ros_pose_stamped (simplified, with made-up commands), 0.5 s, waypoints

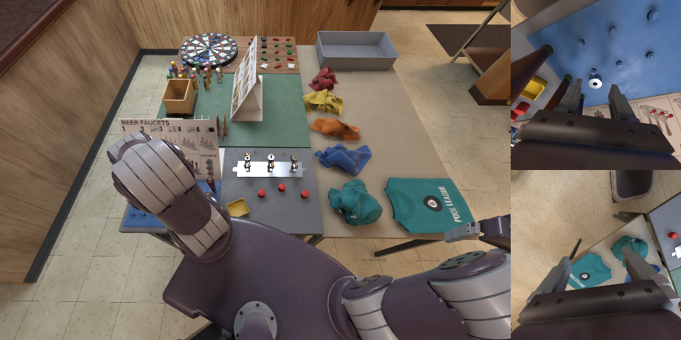R 322 -432 360, 0 0 -100, 0 100 0, 94. L 197 413 62, 26 -3 -97, 11 99 0, 50. Base. Head 25 60. Camera 1 28 916, 45 21 -87, 42 -91 0
right_pose: {position: {x: 0.3223, y: -0.4325, z: 0.3601}, orientation: {x: 0.000, y: -1.000, z: 0.000, w: 0.001}}
right_gripper: {position: 0.0940}
left_pose: {position: {x: 0.1972, y: 0.4125, z: 0.0622}, orientation: {x: 0.054, y: 0.990, z: -0.006, w: 0.131}}
left_gripper: {position: 0.0503}
base: {forward: 0.0000, left: 0.0000, turn_left: 0.000}
head: {pan: 0.435, tilt: 1.049}

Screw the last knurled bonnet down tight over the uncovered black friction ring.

right_pose: {position: {x: 0.3226, y: -0.4322, z: 0.3602}, orientation: {x: 0.000, y: -1.000, z: 0.000, w: 0.000}}
left_pose: {position: {x: 0.2088, y: 0.4116, z: 0.0163}, orientation: {x: 0.054, y: 0.989, z: -0.004, w: 0.134}}
left_gripper: {position: 0.0413}
base: {forward: -0.0001, left: -0.0001, turn_left: 0.000}
